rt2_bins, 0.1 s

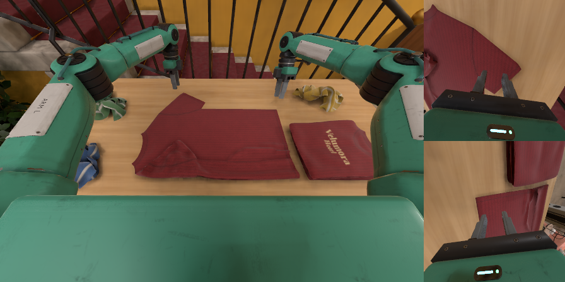R 679 -324 928, -47 1 -88, -88 -10 47, 35. L 756 183 928, -23 0 -97, 97 -12 -23, 35. Base. Head 0 57. Camera 127 -1 1384, 53 0 -84, 0 -100 0

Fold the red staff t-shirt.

0 128 128 125 130 124 142 174 130 127 125 126 126 114 174 128 128 128 128 128
